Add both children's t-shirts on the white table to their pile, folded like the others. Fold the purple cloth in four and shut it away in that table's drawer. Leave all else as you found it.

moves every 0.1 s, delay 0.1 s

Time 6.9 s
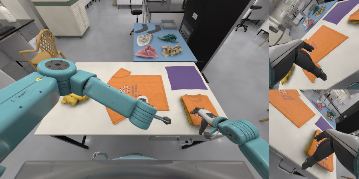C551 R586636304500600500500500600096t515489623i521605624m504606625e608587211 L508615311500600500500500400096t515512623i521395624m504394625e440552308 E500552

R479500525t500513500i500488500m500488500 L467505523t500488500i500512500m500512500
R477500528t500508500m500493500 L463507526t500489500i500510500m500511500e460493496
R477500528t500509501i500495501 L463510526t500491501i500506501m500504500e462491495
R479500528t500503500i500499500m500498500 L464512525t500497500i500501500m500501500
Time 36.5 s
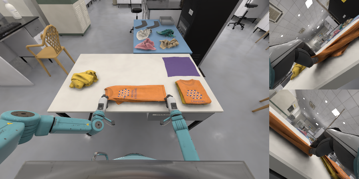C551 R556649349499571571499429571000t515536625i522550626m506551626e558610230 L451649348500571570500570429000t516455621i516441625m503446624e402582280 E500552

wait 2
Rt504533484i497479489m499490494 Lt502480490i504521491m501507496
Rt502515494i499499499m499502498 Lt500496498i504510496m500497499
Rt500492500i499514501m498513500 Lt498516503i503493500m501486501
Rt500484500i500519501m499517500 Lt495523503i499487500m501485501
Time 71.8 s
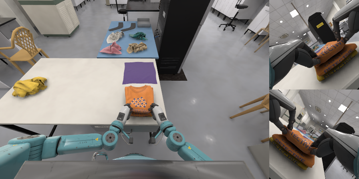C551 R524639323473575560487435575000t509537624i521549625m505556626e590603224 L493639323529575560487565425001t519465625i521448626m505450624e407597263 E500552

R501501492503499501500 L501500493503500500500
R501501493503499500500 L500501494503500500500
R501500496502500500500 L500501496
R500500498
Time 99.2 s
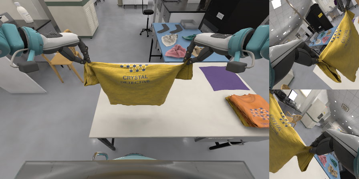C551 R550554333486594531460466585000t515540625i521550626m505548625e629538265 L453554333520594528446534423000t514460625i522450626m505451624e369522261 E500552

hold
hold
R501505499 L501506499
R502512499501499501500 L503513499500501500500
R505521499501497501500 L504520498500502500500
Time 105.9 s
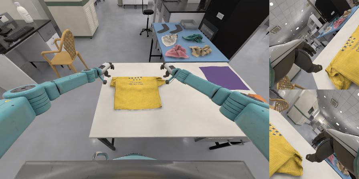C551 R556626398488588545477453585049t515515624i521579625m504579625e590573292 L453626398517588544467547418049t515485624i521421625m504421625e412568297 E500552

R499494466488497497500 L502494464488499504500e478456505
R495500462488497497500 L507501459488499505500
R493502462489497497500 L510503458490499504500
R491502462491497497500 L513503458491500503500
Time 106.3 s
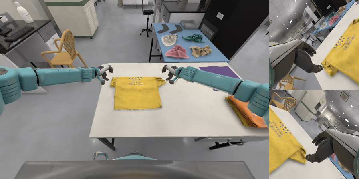C551 R555623383491595530471468590050t515514624i521579625m504579625e603560291 L454623382511595530467532411050t515486624i521421625m504421625e401550298 E500552

R490503462491498497500 L513503458491500503500
R490503462491498497500 L513503459490499504500e496484500
R490505462491498497500 L513505459490499504500e500487502
R490509463491498497500 L513509460491500503500e501493502
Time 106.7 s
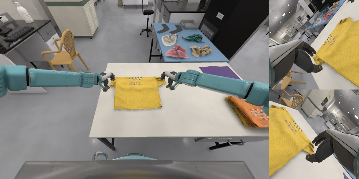C551 R552625367494598518467481593050t515514624i521579625m504579625e609557287 L459625364506598517467518408050t515486624i521421625m504421625e397544297 E500552

R489515464492499498500 L513515462492500503500e502502501
R488522467493499498500 L512522466493500502500e505510502
R489528470494500498500 L512528470494500502500e507515502
R489533473494500498500 L511533473495500502500e509520502
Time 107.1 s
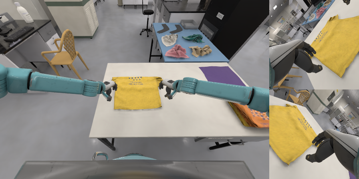C551 R547632352498600507465493594050t515514624i521579625m504579625e611559284 L464632349502600507466507406050t515486624i521421625m504421625e398544298 E500552

R490532477495500499500 L509532477495500502500e510520501
R493526483496500499500 L507526482496500501500e509516501
R495517489498500499500 L505517489
R498509495 L502509494499500500500
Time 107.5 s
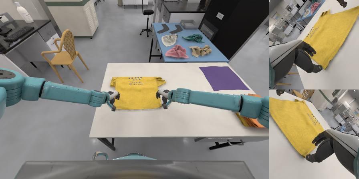C551 R544644343500600500466499594050t515514624i521579625m504579625e609565283 L467644340500600501466501406050t515486624i521421625m504421625e402552298 E500552

hold
L500500500
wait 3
R500502500 L500503500
R499505500 L500506500
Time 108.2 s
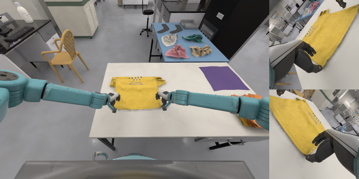C551 R543646342500600500466500594050t515514624i521579625m504579625e608566283 L467645339500600500466500406050t515486624i521421625m504421625e403554298 E500552

R499509500 L500509500
R499511501 L500511500
R499512501 L501512500
R499512501 L501512500
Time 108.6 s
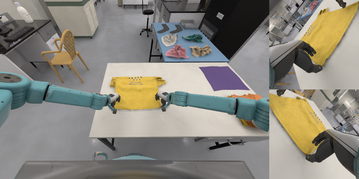C551 R543649342500600500466500594050t515514624i521579625m504579625e607568283 L467649339500600500467500406050t515486624i521421625m504421625e403556298 E500552

R499510501e495502503 L500509501
R499507500e497501503 L500507500
R500503500e499500501
Re500501500 L500501500
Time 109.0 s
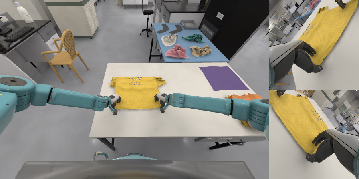C551 R543653342500600500466500594050t515514624i521579625m504579625e605570284 L468653339500600500467500406050t515486624i521421625m504421625e405559297 E500552

hold
hold
hold
R500501500 L500501500
R500502500 L500502500
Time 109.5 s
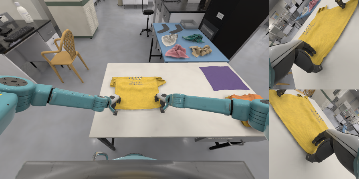C551 R543653342500600500466500594050t515514624i521579625m504579625e605570284 L468653339500600500466500406050t515486624i521421625m504421625e405559297 E500552

R500503500 L500503500
R500504500 L500503500
R500504500 L500503500
R500504500 L500504500
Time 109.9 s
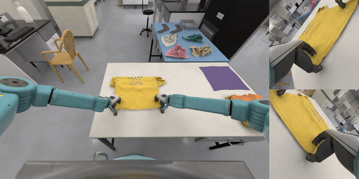C551 R543654342500600500466500594050t515514624i521579625m504579625e605570284 L467654339500600500466500406050t515486624i521421625m504421625e405560297 E500552

R500504500 L500504500
R500505500m500501501 L500504500
hold
hold
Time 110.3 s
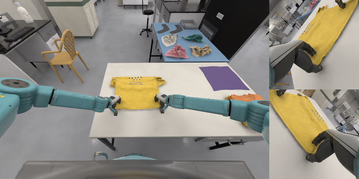C551 R542655343500600501466499594049t515514624i521578625m504578625e604571284 L468655339500600501466501406049t515486624i521421625m504422625e405561297 E500552

Ri501502500 Lm500498501
Rm500502501
Li501499500
Rt500501500m500501501 Lt500499500m501499501
Rt500505500i500496500m500496500 Lt500495500i500504500m500504500
hold
Rt500505500i500495500m500496500 Lt500495500i500505500m500504500
R501504498t500504500m500496500 Lt500496500i500504500m500504500
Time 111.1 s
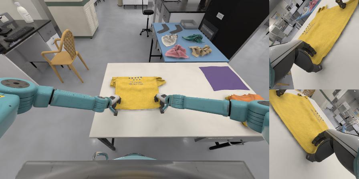C551 R542655343500600502466498594043t515517624i521576625m504575625e604571284 L468655339500600501467501406043t515482624i521424625m504424625e405561297 E500552

Rt500504500i500496500m500496500 Lt500496500i500504500m500504500
Rt500504500i500496500m500496500 Lt500496500i500504500m500504500
Rt500504500m500496500 Lt500496500i500504500m500504501
Rt500504500i500496501m500496501 Lt500496500m500504501
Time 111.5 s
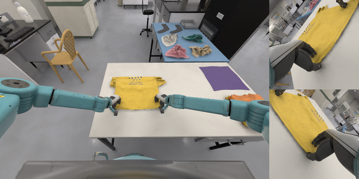C551 R542655343499600501466499594036t516521624i521573625m504572625e604571284 L468655339501600501467501406035t515478624i521427625m504428625e405561297 E500552

Rt500504500m500496501 Lt500496500i500504500m500504500
Rt500504500i500496500m500496500 Lt500496500m500505500
Rt499504500i500494500m500495500 Lt500496500i500503500
Rt499504500i500494500m500495500 Lt500496500i500503501m500504501
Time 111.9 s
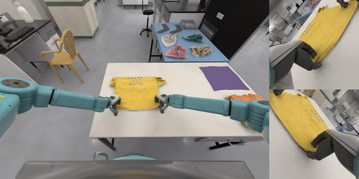C551 R542654343499600502466498594029t516525624i521570626m504567625e604571284 L468655339500600501466501406027t515474624i521431625m504433625e405561297 E500552

Rt500504500i500495500m500495500 Lt500496500i500503501m500504501
Rt500504500i500494500m500495500 Lt500496500i500504500m500504500
R501504498t500504500i500494500m500495500 Lt500496500i500506500m500505500
Rt500504500i500494500m500495500 Lt500496500i500506500m500505500
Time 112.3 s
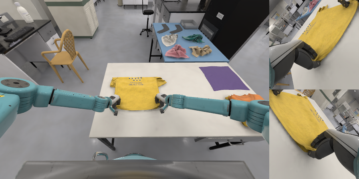C551 R542654343499600501466498594018t515530624i521564626m504562625e604571284 L468654340500600501466501406018t516470624i521435626m504437625e405561297 E500552

Rt500505500i500494500m500495500 Lt500496500i500505500m500505500
R501505498t500505500i500494500m500495500 Lt499496500i500506500m500505500
Rt500505500i500494500m500495500 Lt499495500i500506500m500505500
Rt500505500i500493500m500495500 Lt500495500i500506500m500505500
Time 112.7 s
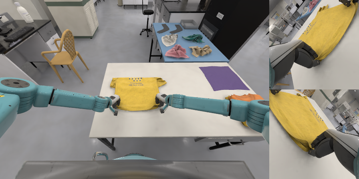C551 R542654343499600501466499594007t515535625i521557626m504556625e604571284 L468654340501600501466501406008t516465625i521441626m504443625e405561297 E500552

Rt500505500i500493499m500494500 L499504498t500494500i500506500m500505500
R501505497t500506499i500493498m500494499 Lt500493499i500507499m500506499
Rt500504499i500495498m500498499 Lt500491499i500508498m500506499
R501504498t501518494i498488495m500494497 L499504498t500495499i500504499m500502500
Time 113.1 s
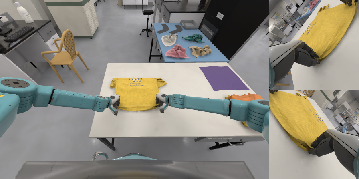C551 R542654343500600501466499594001t515536626i522552626m504552626e604571284 L468654340500600501466501406001t515464626i521447626m504448626e405561297 E500552

Rt503531487i497480491m501490495 Lt501481493i499512495m501505497
Rt504538481i497474487m501487493 Lt503468486i498521491m501510494
R501505499 L499504498t504460479i497527486m501513492
Li497527487
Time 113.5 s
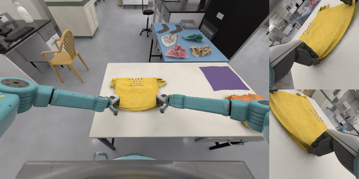C551 R542654343500600501466499594000t516536625i521551626m507551626e604571284 L468654339500600501466501406000t515463626i521447626m504449625e405561297 E500552

R500504498 Lm501512494
hold
hold
hold
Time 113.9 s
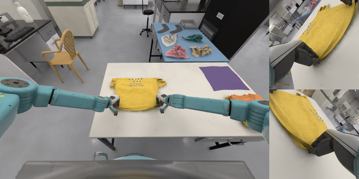C551 R542654343500600501466499594000t516536625i521551626m508551626e604571284 L468654339500600501466501406000t515463626i521448626m502451625e405561297 E500552

hold
Lt504460479
hold
hold
hold
L499504499
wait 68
R501497499 L499496500
R501487500500501500500 L499486503500500500500
R502474503 L499474507501499500500
R502465504502501501500 L499465510502499500500e493476504
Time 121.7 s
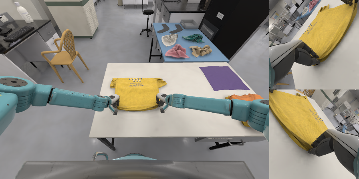C551 R543652342500600501466499594000t516536625i521551626m509551626e605570283 L468652339500600500466500406000t515463626i522448626m502451625e404559297 E500552

R501462506502502501500 L499461511502499500500e494474504
R501462508502502501500 L498461513503498500500e493475502
R500462509504502501500 L498462514504498499500e492478500
R499463509506502501500 L498463514505499498500e492481499
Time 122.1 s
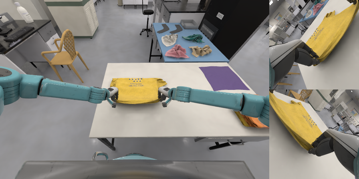C551 R543637345499600504468496595000t516536625i521551626m509551626e609563284 L467637344501600504469504405000t515463626i522448626m502451625e401549298 E500552

R499463511507501502500 L498463515507499498500e492483498
R498463514507501502500 L498464516507498498500
R498464516507501502500 L497464517507498498500
R497465518507502502500 L496465517507498498500
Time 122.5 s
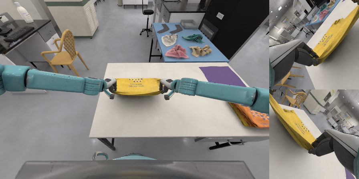C551 R542621350496599513471487595000t516536625i521551626m509551626e612558284 L466621351503599513471513405000t515463626i522448626m502451625e397542298 E500552

R496466519507502502500e499488506 L496465517507499498500e494485497
R496466520507502502500 L497466518507499498500e495486497
R497466521507501502500 L498466520508498498500e497487498
R498467521507501502500 L498467520508498498500e497488498
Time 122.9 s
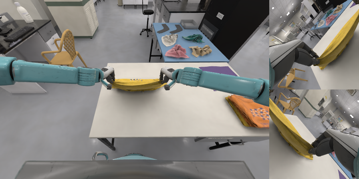C551 R541605359494597524474475593000t516536625i521551626m509551626e612552286 L465605360506597524474525407000t515462626i522448626m502451625e394535296 E500552

R498467521507501502500 L498467520507499498500e499488499
R498467521508502502500 L498467520507499498500e499489499
R499466521508502502500 L499466520508498498500e501489500
R500466521508502502500 L500467520508498498500t505460480
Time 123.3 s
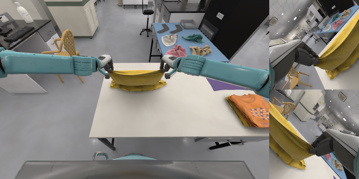C551 R540592368492594533476466591000t516536625i521551626m509551626e611549288 L464592368508594533476534409000t515462626i522448626m502451625e394531295 E500552

R500466522508502502500 L501466521508498498500
R500468522508502502500 L501467522507498498500
R500468522507502501500 L500467523507498499500
R500468523507502501500 L500468523508498499500
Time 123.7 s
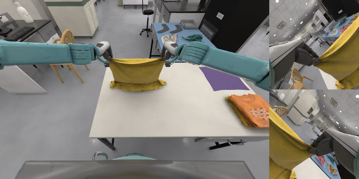C551 R540578377490589544480455587000t516537625i521551626m509551626e609546291 L465578377509590544480545413000t515462626i522448626m502451625e395527296 E500552

R500468523508502502500 L500468522508498498500e506492503
R500468523508502502500 L500468523508498498500i496527486e508491504
R500469524508502501500 L500469524508498499500e509493504
R500469525508502501500 L501470525508499499500t504460480e510494505
